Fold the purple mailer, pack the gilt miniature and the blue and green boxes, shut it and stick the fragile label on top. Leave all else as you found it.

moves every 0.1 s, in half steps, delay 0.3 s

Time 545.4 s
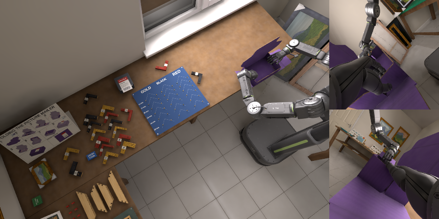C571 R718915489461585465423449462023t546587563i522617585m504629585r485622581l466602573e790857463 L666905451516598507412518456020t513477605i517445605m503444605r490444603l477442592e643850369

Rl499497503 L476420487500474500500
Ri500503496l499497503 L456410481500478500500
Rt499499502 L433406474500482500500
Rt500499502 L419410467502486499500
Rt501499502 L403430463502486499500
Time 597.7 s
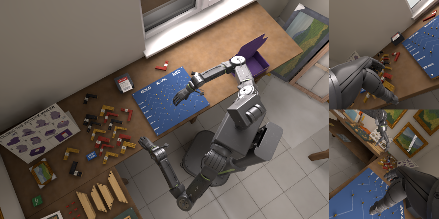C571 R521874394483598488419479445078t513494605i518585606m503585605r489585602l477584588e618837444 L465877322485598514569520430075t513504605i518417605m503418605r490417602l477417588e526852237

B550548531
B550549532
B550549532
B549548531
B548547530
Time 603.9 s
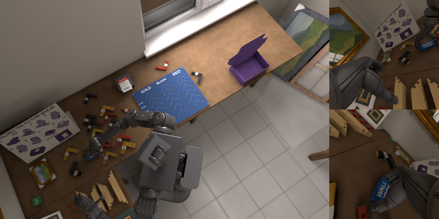C571 R366916309500600500413500451062t513501605i518577606m503576605r489576602l478569593e447856361 L375877241481598509587520456075t513504605i518417605m503418605r490417602l477417588e459852178

R505416502l499502499
R514394507500496500500e494472545
R541392521500488500500e510470568
R571406539500480500500e529472590
R598426554500472500500
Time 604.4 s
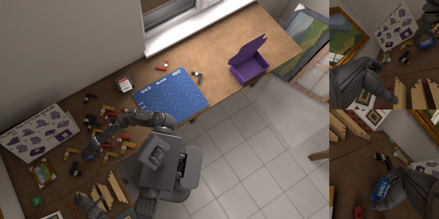C571 R366910309500600500413500451060t513503605i518576605m503576605r489576602l478569593e447855363 L374877241482598509587520456075t513504605i518417605m503418605r490417602l477417588e459852178

R613440562499468498500
R621448565499466498500
R623450566499464498500
R623450566499464498500
R623452566501464497500
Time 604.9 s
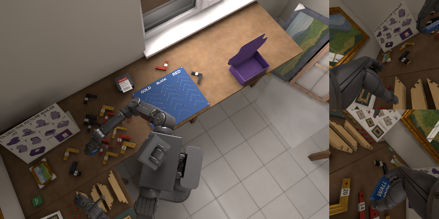C571 R379892316499600500420499440060t514503605i518576605m503576605r489576602l478569593e454850380 L375877241482598509587520456075t513504605i518417605m503418605r490417602l477417588e459852178

R623452566501464497500
R617454562501466497500
R587466545499474498500
hold
hold
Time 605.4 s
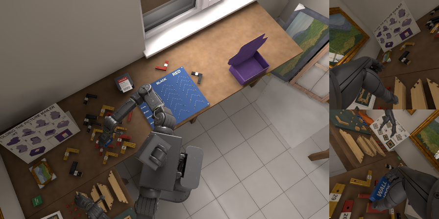C571 R404882329498600500437499423060t514503605i518576605m503576605r489576602l477570593e471841400 L375877241481598509587520456075t513504605i518417605m503418605r490417602l477417588e459852178

hold
hold
R504498500501500497500
R504498500
hold
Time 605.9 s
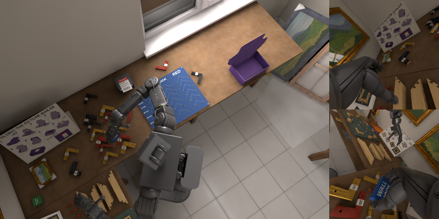C571 R414878335499600500446499416060t514503605i518576605m503576605r489576602l477570593e480834406 L375877241481598509587520456075t513504605i518417605m503418605r490417602l477417588e459852178

hold
Rt499519499l500502499 B501500497
B503500489
B507501476
B511501463
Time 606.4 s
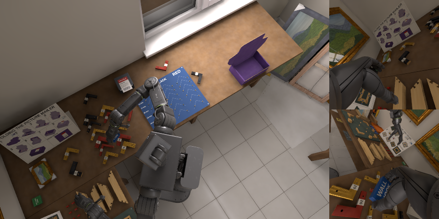C571 R415878335500600500446500416060t514503605i518576605m503576605r489576602l477571593e480834406 L375877241481598509587520456075t513504605i518417605m503418605r490417602l477417588e459852178

B514500453
B516500444
B518501435
B520501429
B521500426
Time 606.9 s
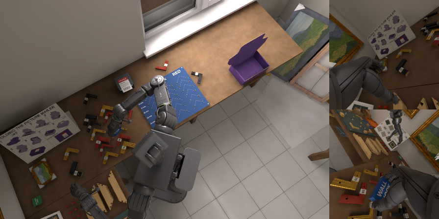C571 R417878347500600500436501424060t513503605i518576605m503576605r489576602l478570593e488834409 L365877259483598511581520445075t513504605i518417605m503418605r490417602l477417588e443852185

B522500425
B522501426
B520501429
B519500434
B517500441
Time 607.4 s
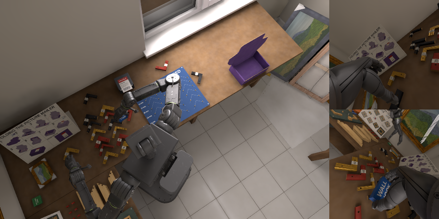C571 R426878371500600500417500444060t513503605i518576605m503576605r489576602l478570593e512834411 L353877301486598515563520425075t513504605i518417605m503418605r490417602l477417588e409852207

B514501450
B511501461
B508500473
B504500486
hold
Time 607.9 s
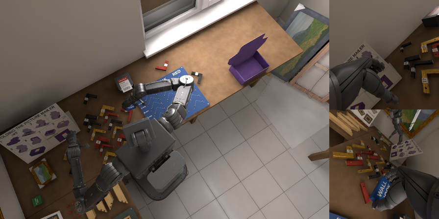C571 R439878389500600500407500464060t513503605i518576605m503576605r489576602l478570593e533834408 L352877337490598518544520413075t513504605i518417605m503418605r490417602l477417588e384852234

R501498497
hold
hold
hold
hold
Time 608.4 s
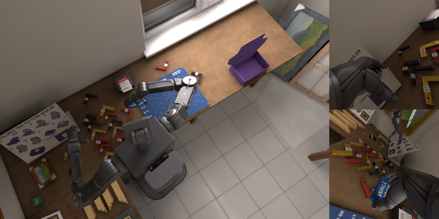C571 R442878391500600500405500468060t513503605i518576605m503576605r489576602l478571593e537834406 L352877342491598518541521411075t513504605i518417605m503418605r490417602l477417588e379852241

hold
R502498499501500502500
hold
R502500499
hold
Ri499490500m501493499r501498499l499501499
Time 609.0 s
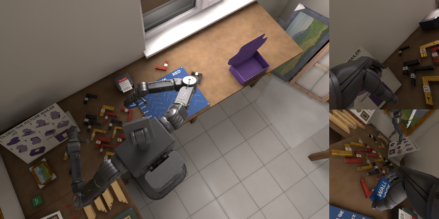C571 R442878391500600500405500468060t513503605i518576605m503576605r489576602l478571593e537834406 L352877342491598518541520411075t513504605i518417605m503418605r490417602l477417588e379852241

hold
L497500493500498500500
Rr500497500 L477506464499486498500
L454512429498472496500
L435518404497462495500
L427520391497456495500
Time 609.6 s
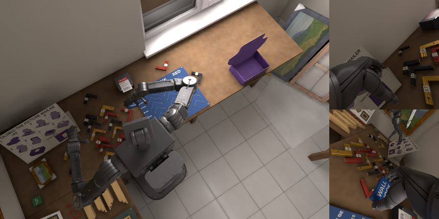C571 R442878391500600500405500468060t513503605i517576605m503576605r490576602l477570593e537834406 L352877342491598518541520411075t513504605i518417605m503418605r490417602l477417588e379852240

L423522388497454495500
L423522388497454495500
L423522386497454495500
L423520386497454495500
L423522386496454495500
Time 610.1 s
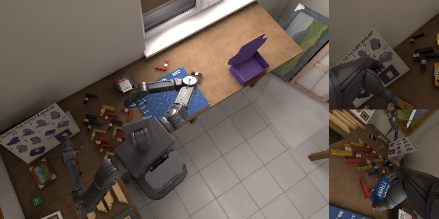C571 R442878391500600500405500468060t513503605i517576605m503576605r489576602l477570593e537834406 L340880325491598515562518424075t513504605i518417605m503418605r490417602l477417588e385848230

L424522385496452495500
L424522385496452495500
L423522386497452495500
L423522386497454493500
L423522386497454493500
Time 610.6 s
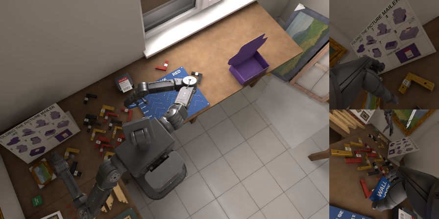C571 R442878391500600500405500468060t513503605i517576605m503576605r489576602l477570593e537834406 L323885302491599511584514447075t513504605i518417605m503418605r490417602l477417588e392848224

L423520386496454495500
L423520386496454495500
L425520387496452495500
L425520387497452495500e466492518
L423520388497452495500
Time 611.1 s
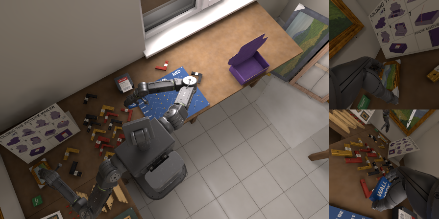C571 R442878391500600500405500468060t513503605i517576605m503576605r489576602l477571593e537834406 L307889279493600506597508476075t513504605i518417605m503418605r490417602l477417588e393849225

L423522388497454495500
L427530391496454495500
L432542397496454495500
L442566413496452495500
L454584429496454495500
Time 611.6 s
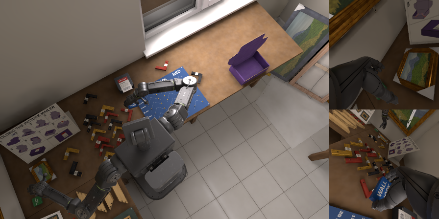C571 R442878391500600500405500468060t513503605i517576605m503576605r489576602l477571593e537834406 L291894257496600503600503508075t513504605i518417605m503418605r490417602l477417588e386848228

L471568456496468497500
L488540479
hold
hold
L502498499498498501500
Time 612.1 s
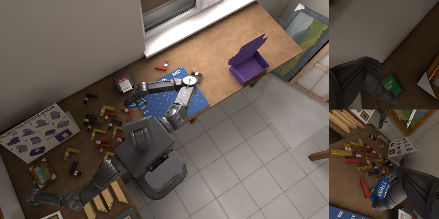C571 R441878391500600501405500468060t513503605i517576605m503576605r489576602l477571593e537834406 L279907240500600501592499538075t513504605i518417605m503418605r490417602l477417588e375847241

hold
hold
L503498501
Rt500520499i501490501r500496500l500501499
L505502497
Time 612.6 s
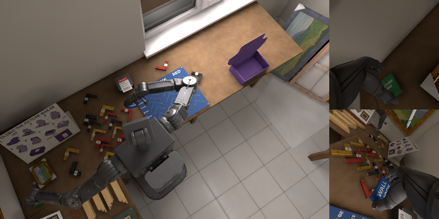C571 R442878391500600500405500468060t513503605i517576605m503576605r489576602l477571593e537834406 L279909239500600500591500541075t513504605i518417605m503418605r490417602l477417588e373847243

L510510493500498500500
L514520491500496500500
L511526495
L507528497
L504528498
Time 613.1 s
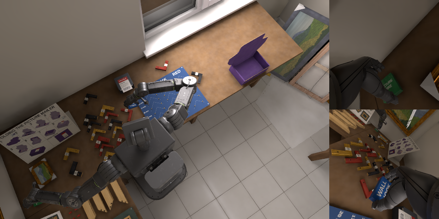C571 R442878391500600500405500468060t513503605i518576606m504576605r489576602l478569593e537834406 L279910239500600500591500541075t513504605i518417605m503418605r490417602l477417588e374847243

L504522498
L503514501
hold
hold
Lt500496500i500506500m500505500r500505500l500504502
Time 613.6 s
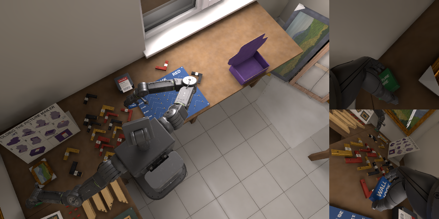C571 R441878391500600500405500468060t513503605i518576606m504576605r489576602l478570593e537834406 L280915238500600500590500543075t513504605i518417605m503418605r490417602l477417588e373849246

hold
Li500506500m500505500r500505500l500504502
Lt500497499i500506500m500505500r500505500l500504502
Lt500497499i500506500m500505500r500505500l500505501
Lt500496500i500506500m500505500r500505500
